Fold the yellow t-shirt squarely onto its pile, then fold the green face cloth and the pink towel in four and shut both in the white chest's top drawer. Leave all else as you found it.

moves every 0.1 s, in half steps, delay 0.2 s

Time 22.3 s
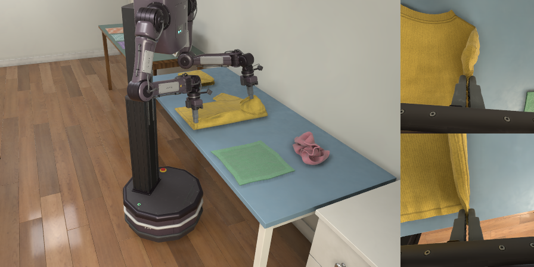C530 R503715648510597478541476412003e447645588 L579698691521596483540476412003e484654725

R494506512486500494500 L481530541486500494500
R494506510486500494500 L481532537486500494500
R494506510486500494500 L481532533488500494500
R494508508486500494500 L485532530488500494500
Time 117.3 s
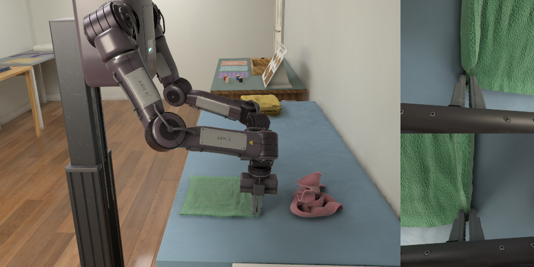C520 R532667524495600501599505491005e467585491 L538667585495600500400495509005e469590623

Re470518532
Re470516529
Re471514527
Re472512524
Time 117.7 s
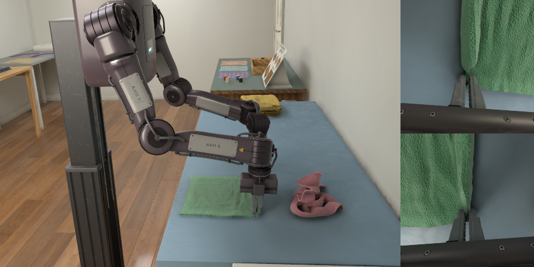C520 R532667524495600501599505491005e460590498 L538667585495600500400495509005e469590623

Re475510520
R495502498e480508518 L497502504
R496496497e490504510 L497496504
R496490497e497502506 L496490502
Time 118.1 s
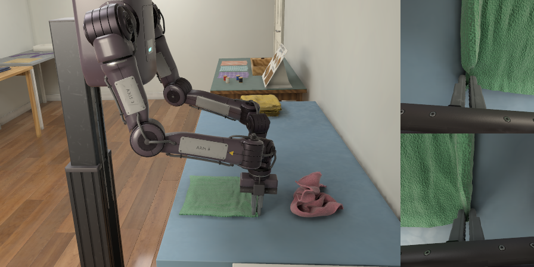C520 R532667524495600501599505491005e454592503 L539667585495600500400495509005e469590623

R495484498 L495484503
R493478499 L492478502
R490474498 L488474502
R485472501 L486472503
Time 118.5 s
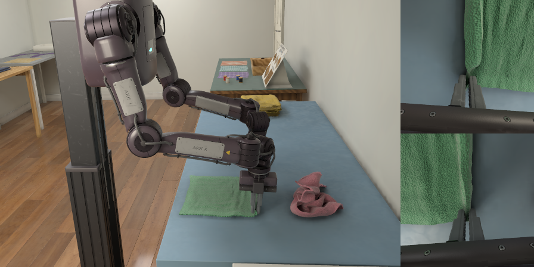C520 R532664524495600501599505491005e452593505 L538664585495600500401495509005e467591622

R481470503 L483470502
R479468502 L479468502
R472468503 L472466503
R468466504499500498500 L468466504501500497500
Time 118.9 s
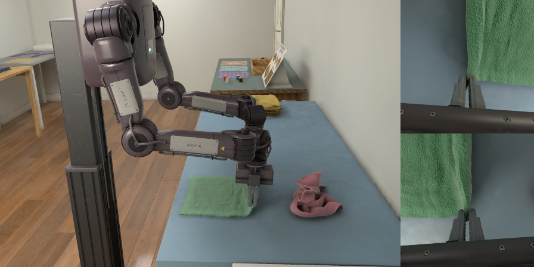C520 R528657524495600501599505491005e447594510 L534657585495600500400495509005e462592618

R463464504498500492500 L464466505501500493500
R459464504497500486500 L458466507500500487500
R454468504499500485500 L454466507499500485500
R451470506499500485500 L451468506499500485500
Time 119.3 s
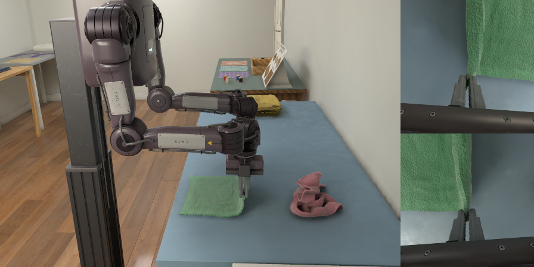C520 R520649525501600500600499491005e436595513 L527650586501600500400501509005e450594614

R450474504498500483500 L451474506499500485500
R448478505498500483500 L450480509500500484500
R446486506499500485500 L447486508500500482500
R446496506499500485500 L448494505498500483500
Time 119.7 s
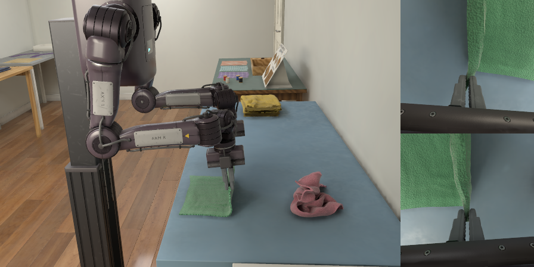C520 R509643526514599498599486491005e421593504 L516644588513599499401513509005e436595623

R452506508499500485500 L451506506497500486500
R454512507499500485500e521438337 L453514505498500488500e541440657
R460516506500500487500e541428356 L457516505498502488500e554430635
R462518505502498487500e559430385 L462518505498502488500e563428605
